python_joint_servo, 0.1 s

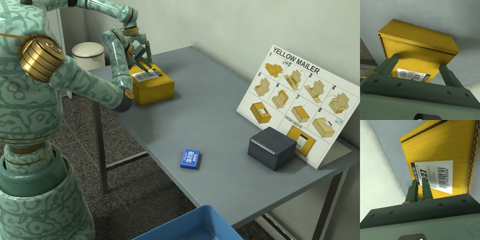R joints 58 0 -62 102 50 -128 17, 538 41 111, 67 2 -74, -74 -2 -67, 12. L joints 97 43 -95 97 117 -74 -15, 536 138 92, 5 -37 -93, 100 5 3, 105. Torso joints 254. Base. Camera -44 -1344 864, 39 73 -56, 89 -46 3
right.servo_j([1.008, 0.004, -1.081, 1.775, 0.876, -2.238, 0.303])
right.gripper.move(0.012)
left.servo_j([1.685, 0.744, -1.664, 1.696, 2.044, -1.289, -0.262])
left.gripper.move(0.105)
torso.move(0.254)
base.move(0.000, 0.000, 0.000)

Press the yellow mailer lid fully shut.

right.servo_j([1.099, -0.022, -1.103, 1.596, 0.831, -2.048, 0.208])
left.servo_j([1.677, 0.742, -1.668, 1.694, 2.030, -1.280, -0.260])
